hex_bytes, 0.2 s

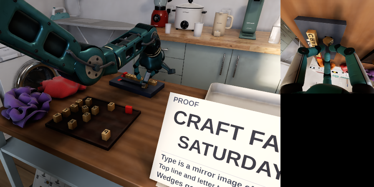R 17 347 779, -27 89 37, -86 -5 -51, 16, tips 0 -17 152, 13 8 151, -14 8 151. Base. Camera 406, 1 47 88, 100 -2 0

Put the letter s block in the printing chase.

7DD8007BF80D80183FDD08007DD80D80D80A80C7ED804810800800800
